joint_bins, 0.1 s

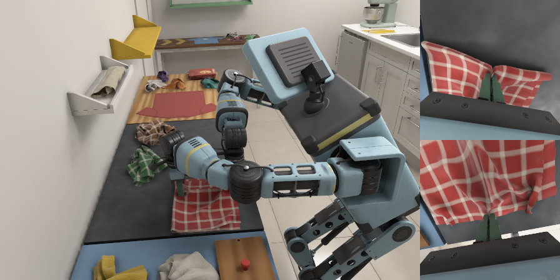R joints 146 8 -108 106 104 -72 92, 429 20 856, 6 -1 -100, 1 -100 1, 2. L joints 122 4 -82 56 -94 97 -128, 618 22 854, -4 0 -100, 0 -100 0, 2. Torso joints 305. Base. Camera 548 1049 1600, -4 -88 -46, -100 7 -4

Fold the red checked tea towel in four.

134 127 127 128 132 128 127 0 130 126 129 123 131 132 125 2 128 128 128 128
